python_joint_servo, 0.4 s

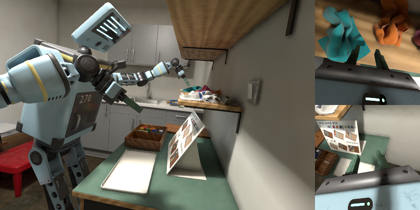R joints 45 75 -14 139 -111 60 28, 440 -267 1152, 72 41 -56, 49 -87 -1, 48. L joints 104 59 -49 58 -110 86 -7, 606 593 1236, 61 1 -79, 0 -100 0, 44. Torso joints 485. Base. Camera 613 -847 1259, -17 97 -15, 98 18 9
right.servo_j([0.787, 1.303, -0.249, 2.423, -1.932, 1.052, 0.490])
right.gripper.move(0.048)
left.servo_j([1.823, 1.031, -0.855, 1.015, -1.914, 1.496, -0.123])
left.gripper.move(0.044)
torso.move(0.485)
base.move(0.000, 0.000, 0.000)

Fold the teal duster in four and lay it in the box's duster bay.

left.servo_j([1.768, 1.030, -0.857, 1.012, -1.907, 1.439, -0.125])
